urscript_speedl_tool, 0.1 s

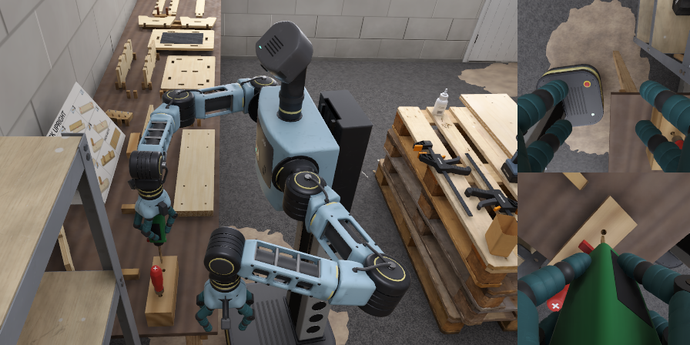R -231 857 765, 0 100 0, 67 0 74, 18, tips 19 -17 130, 19 18 131, -19 18 131, -19 -18 131. L -33 825 492, 0 100 0, -100 0 -6, 54, tips 19 35 131, 19 -35 131, -19 -35 131, -19 35 131. Base. Camera 1105, 3 65 76, 100 -5 0

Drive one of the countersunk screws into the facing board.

speedl(in_tool([0.000, -0.001, -0.008, 0.00, 0.00, 0.00]), a=5) # right
rq_move(248) # right
set_thumb([0.000, 0.000, 0.000]) # right
set_index([0.000, 0.000, 0.000]) # right
set_middle([0.000, 0.000, 0.000]) # right
set_ring([0.000, 0.000, 0.000]) # right
speedl(in_tool([0.000, 0.000, 0.000, 0.00, 0.00, 0.00]), a=5) # left
rq_move(130) # left
set_thumb([0.000, 0.000, 0.000]) # left
set_index([0.000, 0.000, 0.000]) # left
set_middle([0.000, 0.000, 0.000]) # left
set_ring([0.000, 0.000, 0.000]) # left
set_base([0.000, 0.000, 0.00])
